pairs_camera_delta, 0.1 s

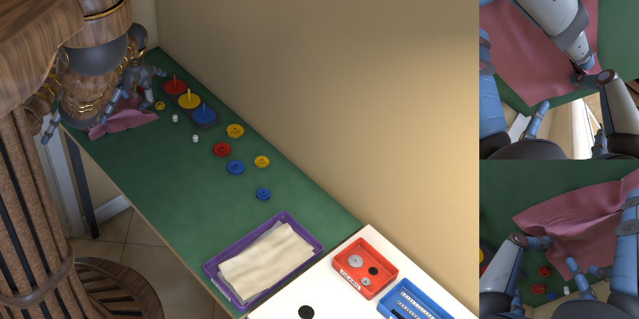R -352 -198 2145, -14 59 79, -78 -55 28, 48, tips 0 -34 179, 143 0 160, 0 33 179, -146 0 157. L -516 -134 2082, -13 59 80, 79 55 -27, 68, tips 0 43 178, 146 0 157, 0 -44 179, -145 0 159. Base. Camera 2297, 3 -66 -75

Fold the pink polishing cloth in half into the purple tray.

R: position x=-4 y=-3 z=+6 rotation rx=+0.5 ry=-0.4 rz=+0.2 grip=-1 thumb thumb_x=+0 thumb_y=+1 thumb_z=-1 index index_x=+3 index_y=+0 index_z=-3 middle middle_x=+0 middle_y=+0 middle_z=+0 ring ring_x=-1 ring_y=+0 ring_z=+0 | L: position x=-3 y=-1 z=+4 rotation rx=+0.0 ry=-0.2 rz=+0.3 grip=+6 thumb thumb_x=+0 thumb_y=+7 thumb_z=+2 index index_x=+0 index_y=+0 index_z=+0 middle middle_x=+0 middle_y=+0 middle_z=+0 ring ring_x=-2 ring_y=+0 ring_z=-2 | base forward=+0 left=+0 turn_left=+0.0
